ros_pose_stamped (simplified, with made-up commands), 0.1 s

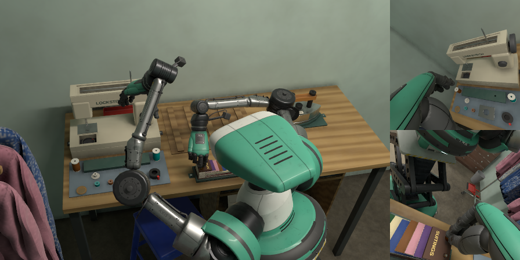R 405 -129 858, 0 0 -100, -63 78 0, 0, tips 14 44 124, 23 49 125, 5 49 123, -10 42 57, -22 41 52. L 548 26 1156, 0 0 -100, -100 0 0, 96, tips 15 12 123, 21 -106 124, 4 -106 125, -13 -107 122, -28 -104 102. Base. Camera -176 752 1986, 43 -61 -67, -80 -60 4
right_pose: {position: {x: 0.4049, y: -0.1286, z: 0.8585}, orientation: {x: -0.333, y: 0.943, z: 0.000, w: 0.002}}
right_gripper: {position: 0.0000}
right_thumb: {thumb_x: 0.0142, thumb_y: 0.0440, thumb_z: 0.1239}
right_index: {index_x: 0.0230, index_y: 0.0489, index_z: 0.1253}
right_middle: {middle_x: 0.0051, middle_y: 0.0490, middle_z: 0.1231}
right_ring: {ring_x: -0.0098, ring_y: 0.0421, ring_z: 0.0574}
right_little: {little_x: -0.0218, little_y: 0.0414, little_z: 0.0523}
left_pose: {position: {x: 0.5479, y: 0.0261, z: 1.1558}, orientation: {x: 0.707, y: -0.707, z: 0.001, w: 0.000}}
left_gripper: {position: 0.0960}
left_thumb: {thumb_x: 0.0151, thumb_y: 0.0120, thumb_z: 0.1231}
left_index: {index_x: 0.0211, index_y: -0.1057, index_z: 0.1242}
left_middle: {middle_x: 0.0040, middle_y: -0.1062, middle_z: 0.1253}
left_ring: {ring_x: -0.0125, ring_y: -0.1069, ring_z: 0.1215}
left_little: {little_x: -0.0281, little_y: -0.1044, little_z: 0.1022}
base: {forward: 0.0000, left: 0.0000, turn_left: 0.000}

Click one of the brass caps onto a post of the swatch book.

right_pose: {position: {x: 0.4042, y: -0.1283, z: 0.8620}, orientation: {x: -0.334, y: 0.943, z: 0.001, w: -0.003}}
right_thumb: {thumb_x: 0.0162, thumb_y: 0.0560, thumb_z: 0.1189}
right_index: {index_x: 0.0220, index_y: 0.0439, index_z: 0.1233}
right_middle: {middle_x: 0.0061, middle_y: 0.0480, middle_z: 0.1221}
right_ring: {ring_x: -0.0098, ring_y: 0.0421, ring_z: 0.0584}
right_little: {little_x: -0.0208, little_y: 0.0404, little_z: 0.0533}
left_pose: {position: {x: 0.5492, y: 0.0258, z: 1.1559}, orientation: {x: 0.707, y: -0.707, z: 0.001, w: 0.000}}
base: {forward: -0.0001, left: 0.0001, turn_left: 0.000}
